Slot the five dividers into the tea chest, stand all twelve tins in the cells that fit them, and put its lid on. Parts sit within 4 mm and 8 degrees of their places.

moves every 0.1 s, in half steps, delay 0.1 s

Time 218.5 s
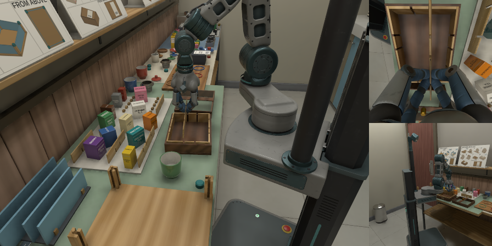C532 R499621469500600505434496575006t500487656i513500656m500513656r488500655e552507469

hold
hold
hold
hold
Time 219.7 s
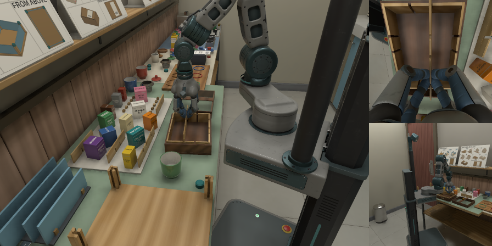C532 R498627469502600503435499576006t500487656i513500656m500513656r488500656e546508469

hold
hold
R499500496500500498500m501483490
R497502491m501483490
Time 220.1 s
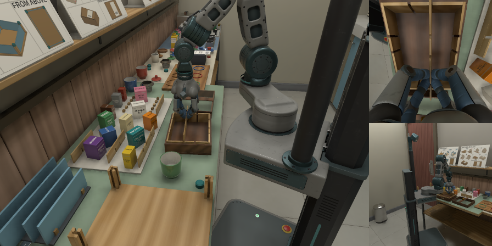C532 R499627469502600503435499576006t500487656i513500656m500513656r488500656e546508469

R497506495498500500500i483500490m501484490
R500514500494500499500m501483490
R502524502494500499500m501484491
R500532502
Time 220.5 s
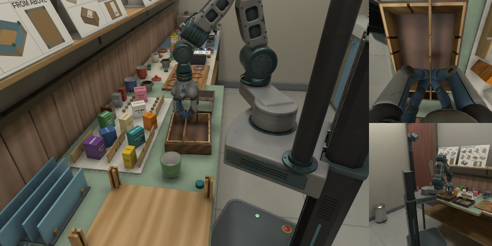C532 R498630469503600500435502576006t500488655i512500656m500512656r487500656e543509470

R500532500498500502500
R502526502498500502500
R501514504
hold
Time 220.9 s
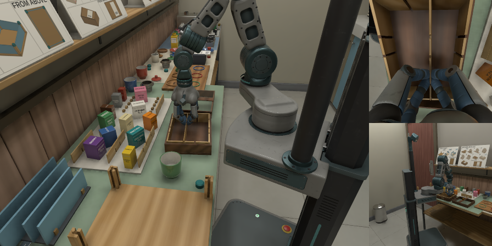C532 R498635469503600499435503576006t500488656i512500656m500512656r488500656e538511470

R500500500
hold
Rt500506498i487500493m501488494r510500495
R500504500t500502499i496500498m500496498r503500498
R500506500t500499500i501500500m500501500r499500500
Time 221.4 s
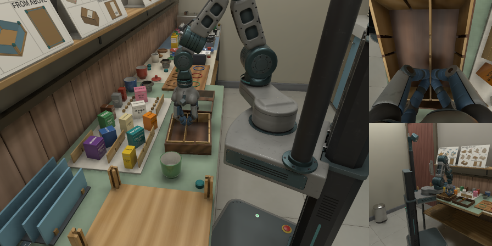C532 R498635469502600499435503576006t500487656i513500656m500513656r487500656e538511470

Rt500497500i503500500m500503500r497500500
Rt500497500m500503500r497500500
hold
hold
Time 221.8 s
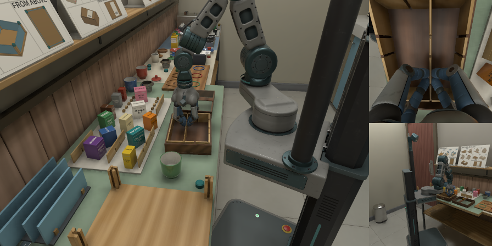C532 R498636469502600499435503576012t500484656i515500656m500516657r484500656e538511470

R498478498i501500500
R493456495
R474442484501500504500i501500500m500501500
R456444472503502509500t500498500i502500500m500502500r498500500
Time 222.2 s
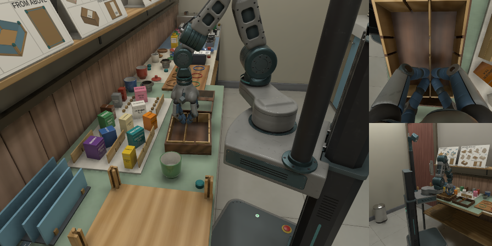C532 R497630469502600499435502576013t500484656i516500656m500516657r484500656e543509470

R438458459502504511500t500497501i503500501m500503501r497500501
R429474452502504512500
R421490448502504514500t500498501i502500501r498500501
R421498448501504516500m500501500
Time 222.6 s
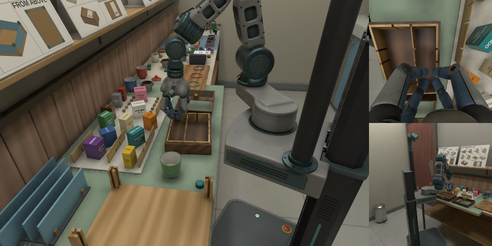C532 R485622461495600500437496577018t500481657i518500657m500518657r482500656e542508467

R423502451501504516500m500501500r499500501
R429502454502504514500
R442502460502504512500e467514478
R456502470502502511500
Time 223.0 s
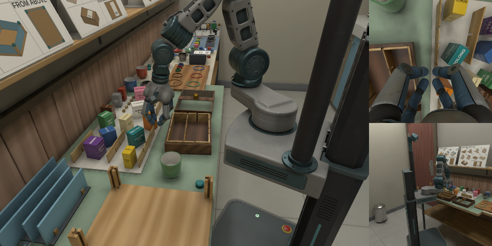C532 R467622449483599502440488579020t500480657i519500657m500520657r480500658e530511460

R480500487
R493500495500500502500
hold
hold
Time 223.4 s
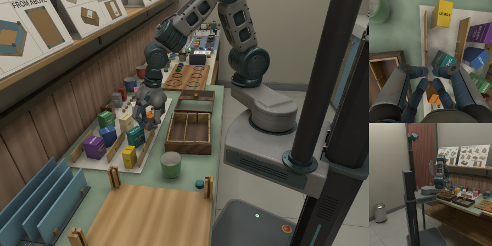C532 R463622446480598503441485580020t500480657i519500657m500520657r480500658e528512459

hold
hold
R502518502
R502538502
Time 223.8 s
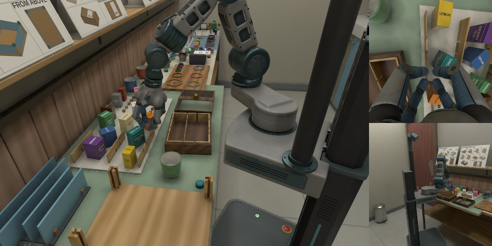C532 R463624447480598503441485580020t500480657i519500657m500520657r480500658e528512459

R500548502
R500548502
R502542500
R502534500t500504500i495500500m500495500r505500500
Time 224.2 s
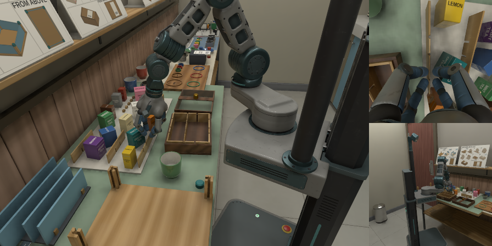C532 R463634447480598503441485580020t500480657i519500657m500520657r480500658e521515457

R500524500
R500516500t500504500i495500500m500495500r505500500
Rt500504500i495500500m500495500r506500500
Rt500504500i499500500m500495500r501500500
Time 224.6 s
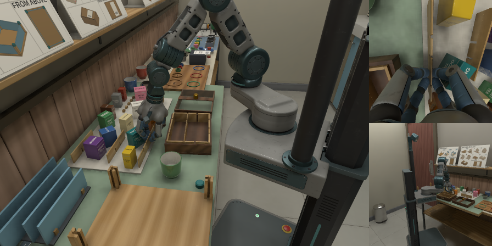C532 R463638447480598503441485580011t500485657i515500658m500515658r485500658e519517456

Rt500501499i496500498m500496498r504500498
Rt500505497i489500494m500490494r511500494
R500498500t500509494i482500490m500484490r518500490
R500486500t500511494i483500490m500484490r518500489
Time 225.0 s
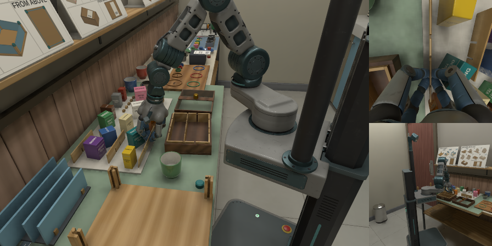C532 R463638447480598503441485580008t500486657i513500657m500513657r486500657e519517456

R500470500
R500454500t500509495r517500490
R504440503
R520432511500500498500
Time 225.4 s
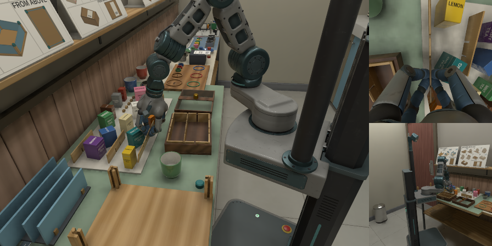C532 R463628447480598503441485580006t500487656i512500656m500512656r487500657e525513458

R541432521501500494500
R564448531502498490500
R581470538502496488500
R590490543500496488500
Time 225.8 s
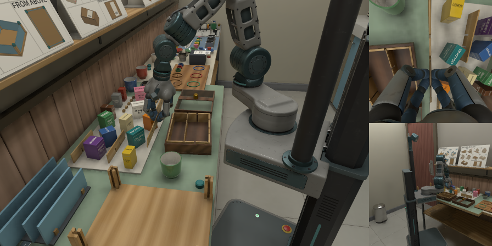C532 R476617453485599504439488579006t500487656i512500656m500512656r487500657e541508464

R592502544500496486500
R592508544502496486500
R588510541502496486500
R581508538500496488500
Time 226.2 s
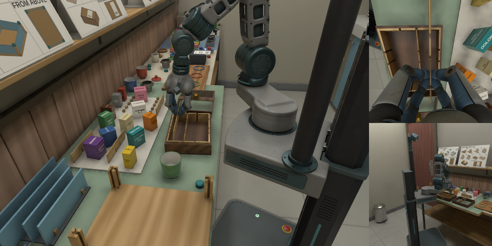C532 R493618461492600504437492577006t500487656i512500656m500512656r487500657e551506468

R567508533500498488500e543502511
R553510525502498490500e531504507
R538512516501498494500
R521508510
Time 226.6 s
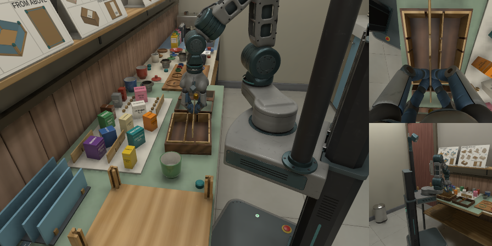C532 R508620468499600504434496575006t500487656i512500656m500512656r487500657e561507470

R506502503500500498500
hold
R498500500
R500502502
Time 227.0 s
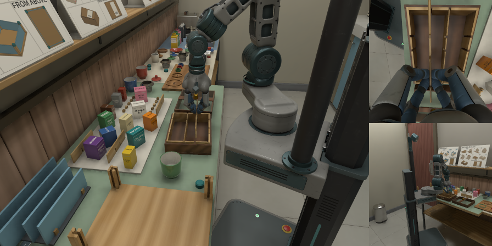C532 R509621468500600505434497575006t500487656i512500656m500512656r487500657e562507470

R500512502496502501500
R500522502493504503500
R500526502
R500522502
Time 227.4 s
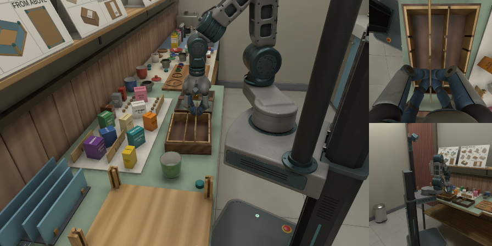C532 R508624469499600502436498576006t500487656i512500656m500512656r487500657e560507470

R500522500e486506502
R500520500e486508500
R502512500e492504499
Re498500500
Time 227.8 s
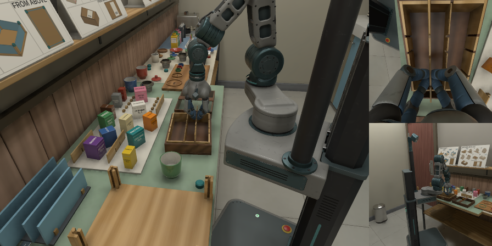C532 R509628469499600502436498577006t500487656i512500656m500512656r487500657e556508470

hold
R500500500
hold
R499500494
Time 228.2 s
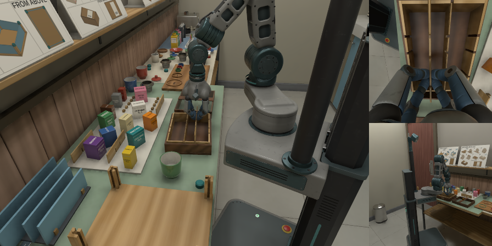C532 R508629469499600502436498576006t500487656i512500656m500512656r487500657e555508470

R500500490502500500500
R499506494498500500500e503506496
R500514498494498501500i485499491m499485491r517499490e498510502
R502524500e490512500
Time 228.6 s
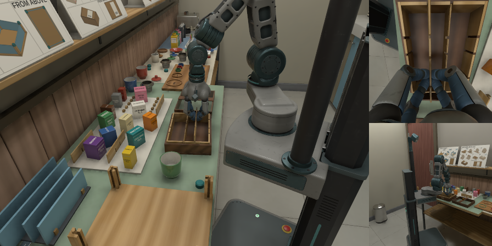C532 R508630468499600500436499576006t500487656i512500656m500512656r487500657e555509470

R500532502e482514499
R500532502498500500500i485499492m499485491r517499490
R502526502
R500514502498500502500
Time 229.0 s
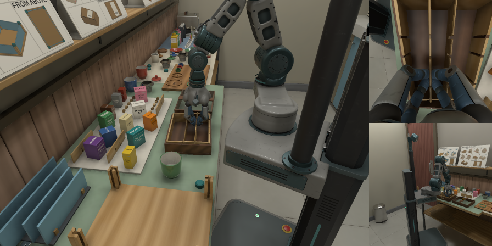C532 R509636468499600499435500576006t500487656i512500656m500512656r487500657e551512470

hold
R502500500
hold
Rt500506497i489499494m499489494r513499493
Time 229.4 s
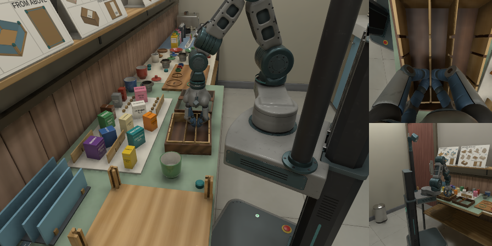C532 R509637468498600498435500576006t500487656i512500656m500512656r487500657e550512470

R500502500t500502499i496500498m500496498r504500498
R498506500t500499500i501500500m500501500r499500500
Rt500497500i503500500m500503500r497500500
Rt500497500i504500500m500504500r496500500
hold
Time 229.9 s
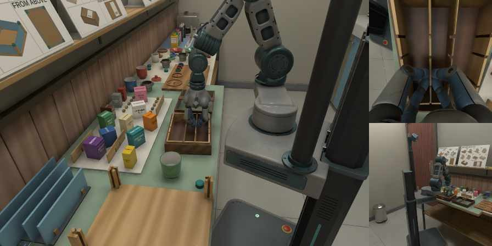C532 R508638468498600498435500576011t500485656i514500657m500514657r485500657e550512470

Rt500498500
R500496500t500499500
R500474502
R497450504i502500500m500502500r498500500
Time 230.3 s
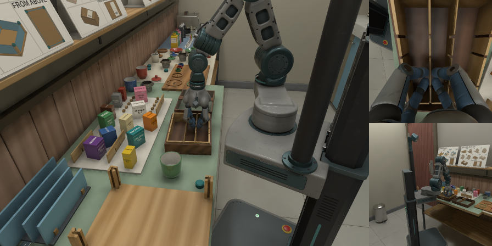C532 R508636469498600498435500576015t500482656i517500657m500517657r483500657e552512470

R481434517500502502500t500499501i503500500
R460432534501502504500t500498501m500503500
R441448551503502507500i502500501m500502501
R429470561503502507500
